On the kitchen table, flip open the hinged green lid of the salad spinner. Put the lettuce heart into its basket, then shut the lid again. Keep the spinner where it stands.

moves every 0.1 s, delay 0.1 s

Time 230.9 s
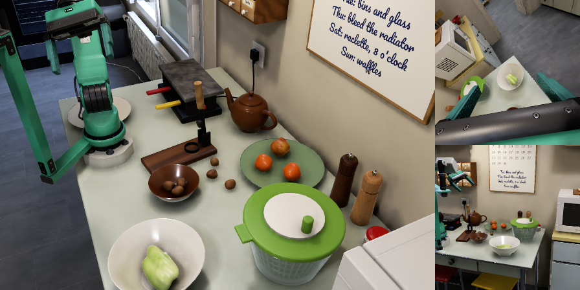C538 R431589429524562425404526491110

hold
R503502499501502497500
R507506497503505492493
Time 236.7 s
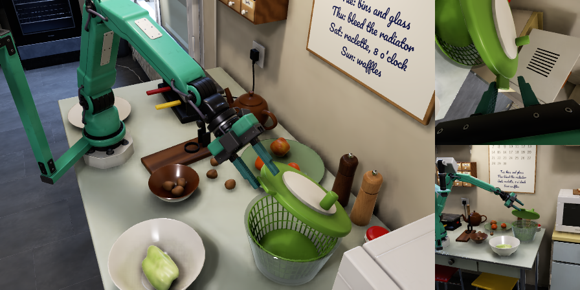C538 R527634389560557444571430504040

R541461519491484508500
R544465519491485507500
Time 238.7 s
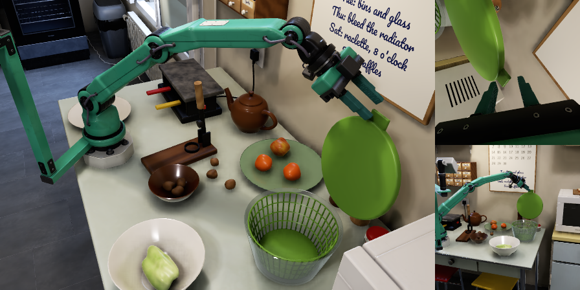C538 R583607414574557464561468573040

R500500500
R496497502
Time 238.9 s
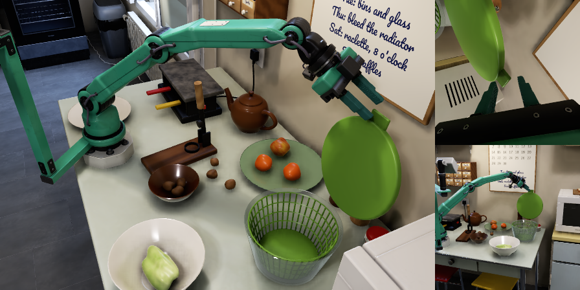C538 R584608414574557464560469573040

R489492505
R478485509501501500500
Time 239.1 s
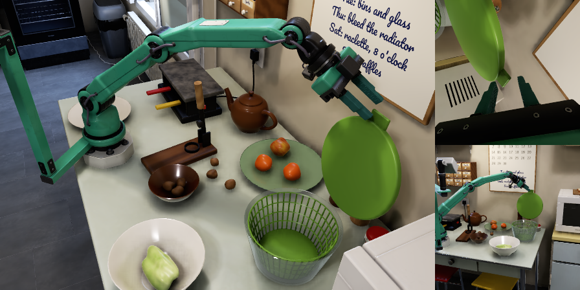C538 R583607414574557464560469573040

R464478513503503499500
R450482510509508498506
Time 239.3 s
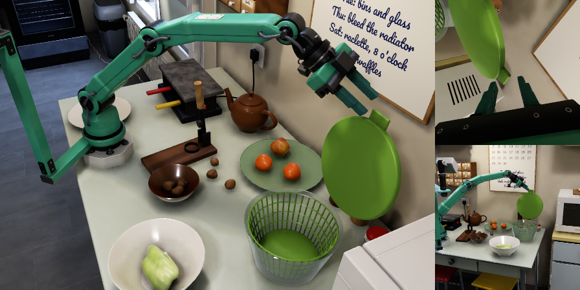C538 R581606416574557464561468573040

R438494503517516496500
R430510493524524494512
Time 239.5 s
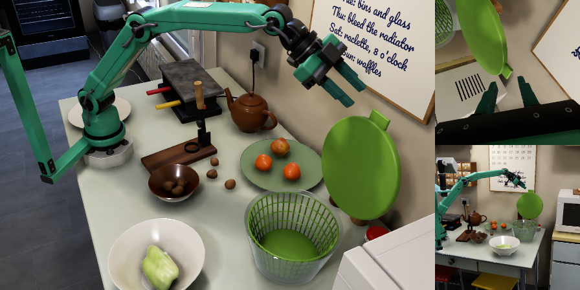C538 R574602418573558463562466570040

R426523485530532492500
R424531480533536491506
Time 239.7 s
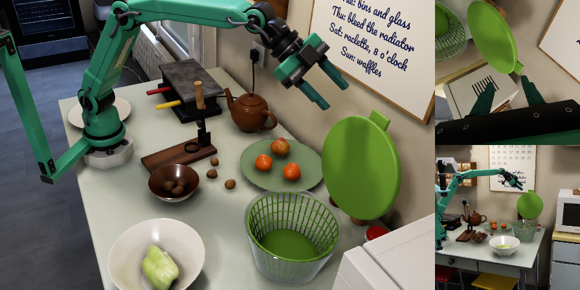C538 R560603417570560461570453553052

R423535477534540490500
R423536476534542489506
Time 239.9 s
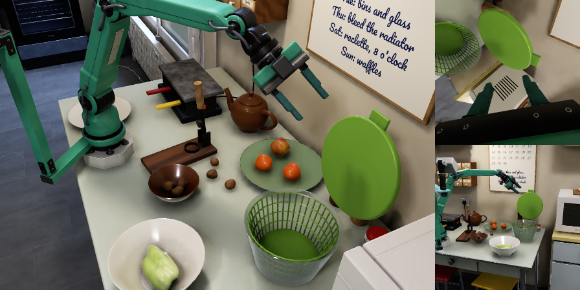C538 R548608413565564459576441529058

R424536475533543488500
R424535475531544488506
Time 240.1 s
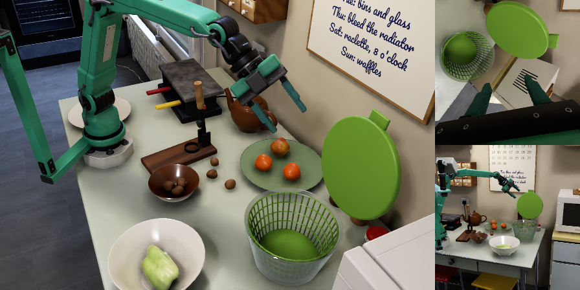C538 R536614409560568458575434499064

R425535476530545488500
R425534476528545487505
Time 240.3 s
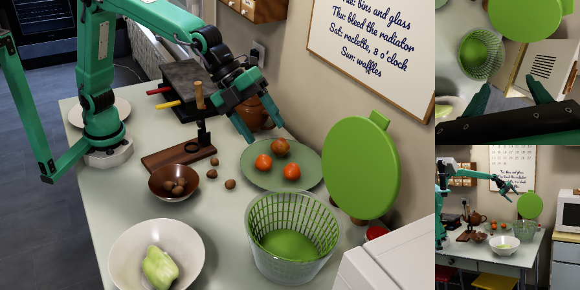C538 R524620406554572456567432470070

R426534477527546487500
R427533477526547486506
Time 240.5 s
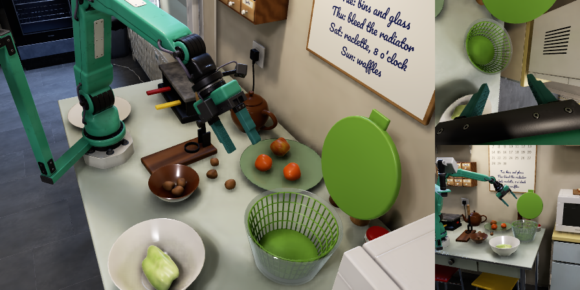C538 R515624403549574455555433450075

R428532477524548486500
R428532477523548486505
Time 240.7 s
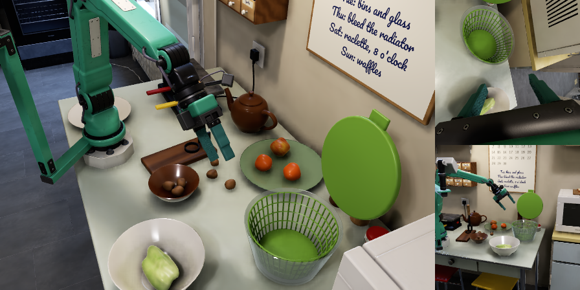C538 R501630399542578454529440425081

R429533478522549486500
R431536478521549486504
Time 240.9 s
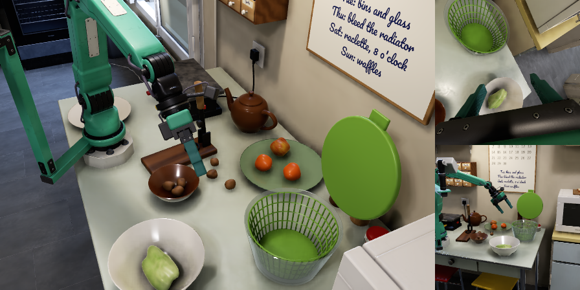C538 R490636395536581454503450414086

R435541479519549485500
R442548481517547486500
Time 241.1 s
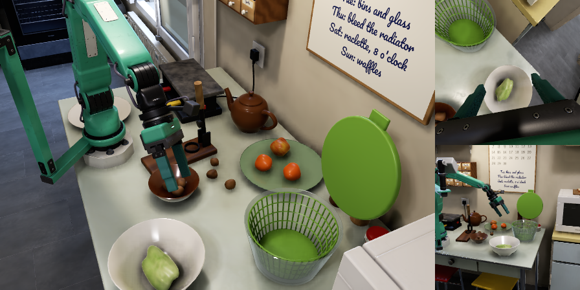C538 R479641392530584454475461411090

R453554485515543486500
R466559488512537488500
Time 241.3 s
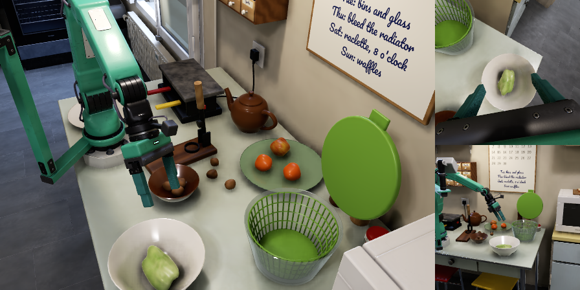C538 R470649389525586455450472418090

R480561492509529489500
R490558495507522491503
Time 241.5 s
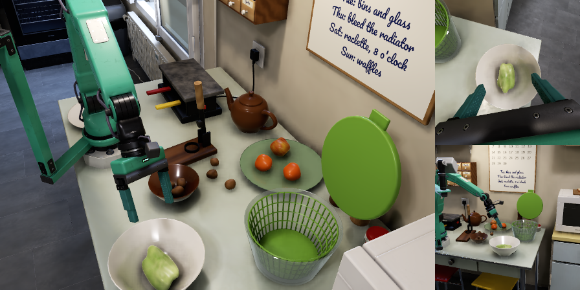C538 R466656387522587456436479426090

R496548497505516494500
R498534498503510496500
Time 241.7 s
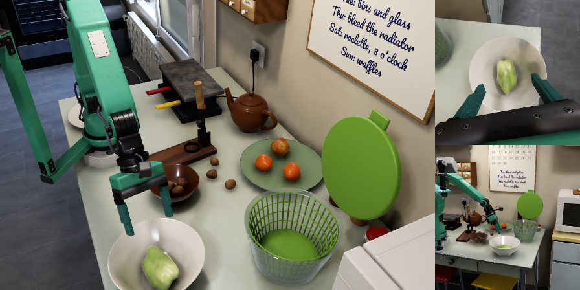C538 R464668386521588457424487437091

R499520499502506498500
R500509500
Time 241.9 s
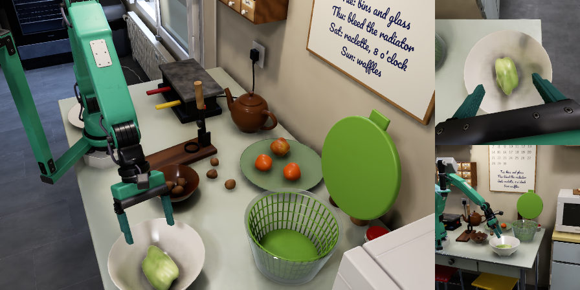C538 R464673386521588458420490441093

hold
hold
